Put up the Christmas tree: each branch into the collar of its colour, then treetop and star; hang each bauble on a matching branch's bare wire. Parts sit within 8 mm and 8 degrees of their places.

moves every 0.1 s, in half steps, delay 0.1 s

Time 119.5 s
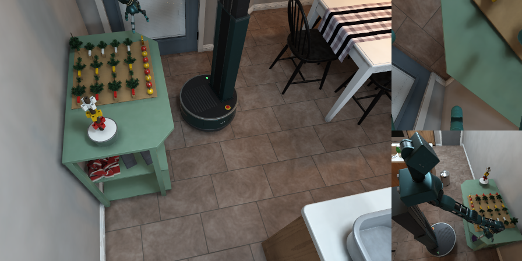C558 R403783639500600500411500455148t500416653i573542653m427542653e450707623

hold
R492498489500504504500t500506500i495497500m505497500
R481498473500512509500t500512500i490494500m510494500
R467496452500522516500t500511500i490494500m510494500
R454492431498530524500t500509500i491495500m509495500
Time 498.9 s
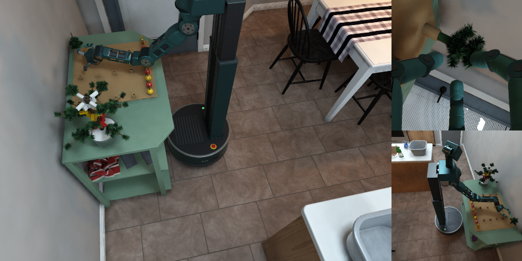C558 R328786573427517566494402519038t500472653i524514653m477514652e435763535

hold
hold
E491499
E469497
E437494
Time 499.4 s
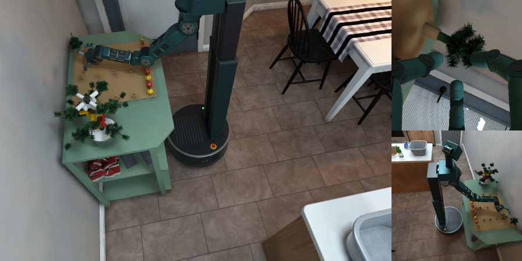C558 R328786573427517566494402519038t500472653i524514653m477514652e435763535

E404490
E377488
E363486
E361486
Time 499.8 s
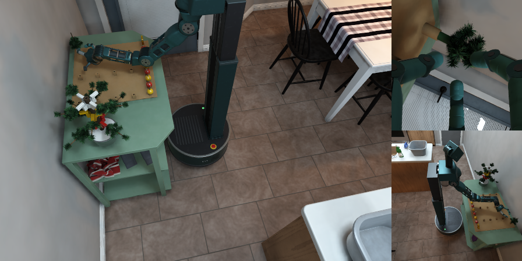C558 R328786573427517566494402519038t500472653i524514653m477514652e435763535

E373487
E398490
E432493
hold
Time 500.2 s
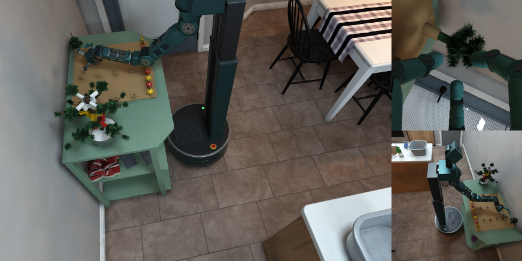C558 R328786573427517566494402519038t500472653i524514653m477514652e435763535

hold
hold
hold
hold
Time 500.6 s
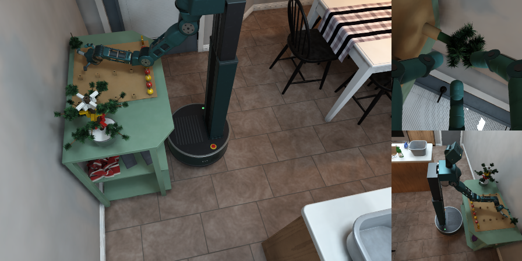C558 R328786573427517566494402519038t500472653i524514653m477514652e435763535

hold
R498500502
R491502511
R481504519498500502500
R475506524
R475506524
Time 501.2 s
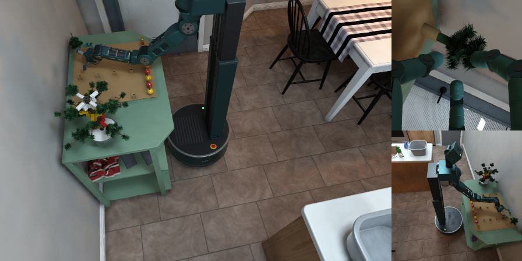C558 R326786575427517566494402519038t500472653i524514653m477514652e433761536

R479504519
R485504515
R489502511
R491502509
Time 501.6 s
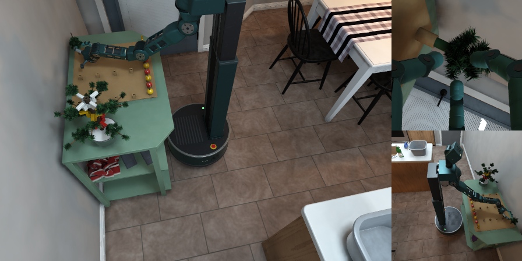C558 R321787579426517566495402519038t500472653i524514653m477514652e428755538

R492502506
R494502506
R494500504
R496500504
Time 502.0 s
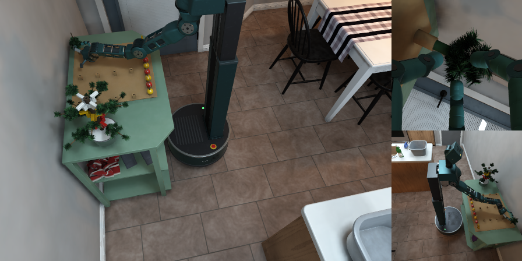C558 R319788581426517566495402519038t500472653i524514653m477514652e426752539

hold
R498500500
Rt500503500i497499500m501499501
Rt500505500i496497500m503498501
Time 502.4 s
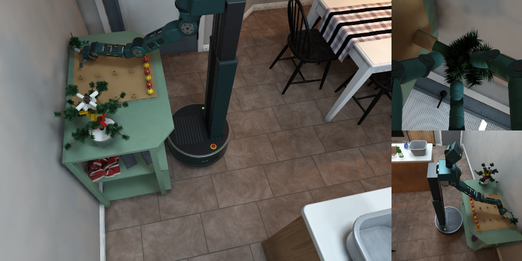C558 R319788581426517566495402519038t500472653i524514653m477514652e425750540

Rt500505500m504498500
Rt500505500i495497500m505497500
R500500500500502500500t500505500i495497500m505497500
Rt500505500i495497500m505497500
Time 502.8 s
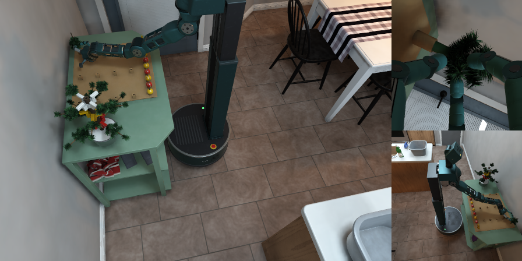C558 R319788581426517566495402519028t500478653i519511653m480511653e425750540

Rt500505500i495497500m505497500
Rt500505500i500500499m501500500
Rt500503498i495497497m506497497
Rt500507496i488493494m512493494
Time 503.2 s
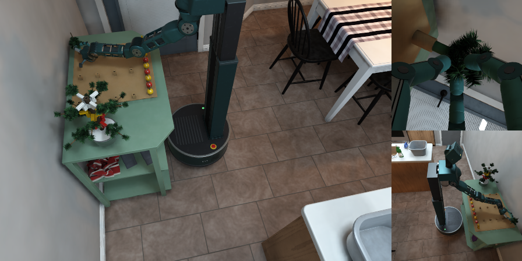C558 R319788581427517566495402519021t500483653i517510654m482510654e425750540

Rt500512493i482490490m518490489
Ri482490490m518490490
R500498500m518490490
R500492500
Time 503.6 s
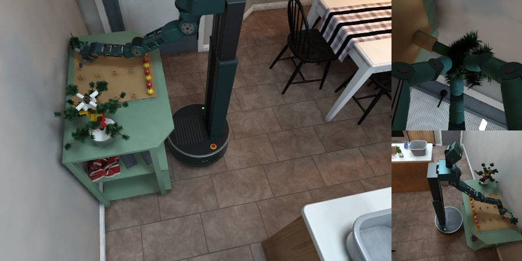C558 R319788581427517566495402519019t500484652i516509652m484509653e425750540

R502484500
R502480500
R500478500
R500476500
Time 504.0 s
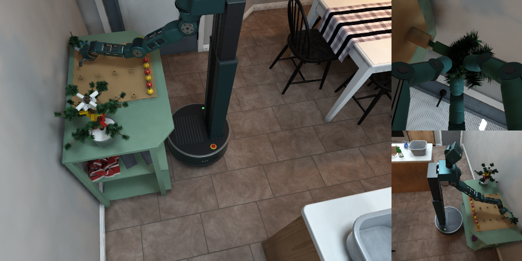C558 R319785581427517566495402520019t500484652i516509652m484509653e425751540

R500476500
R500474500
R500474500
R500484500
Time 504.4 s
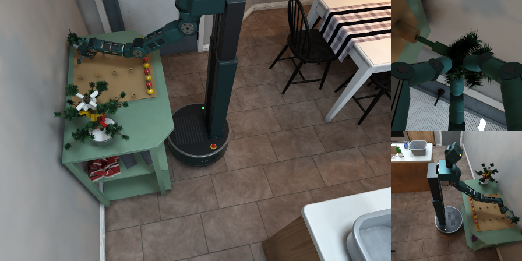C558 R319780581427517566495402519018t500484652i516509652m484509653e426751540

hold
hold
hold
R500494500
R500484500e500486500
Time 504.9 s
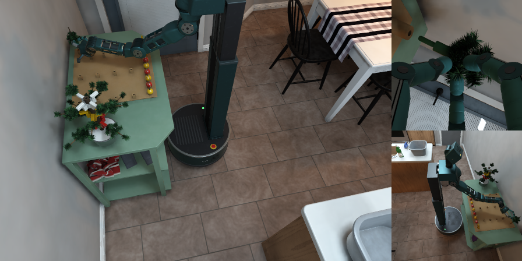C558 R319778581427517566495402519018t500484652i516509652m484509653e426751540

R500474500e500472500
R500466500e500462500
R502458500e500462500
R500448500i482491491m518491490e500460500
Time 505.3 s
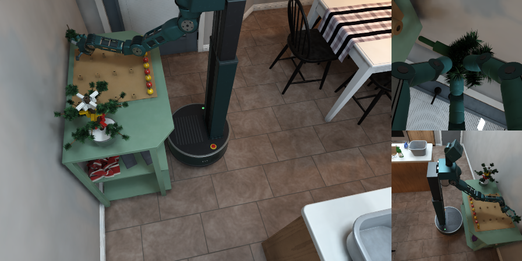C558 R319773581427517566495402519018t500484652i516509652m484509653e426746540

R500454500i482491491m518491490e500460500
R500460500i482491491m518491490e500460500
R500462500i482491490m518491490e502462500
R500460500i482491490m518491490e500462500
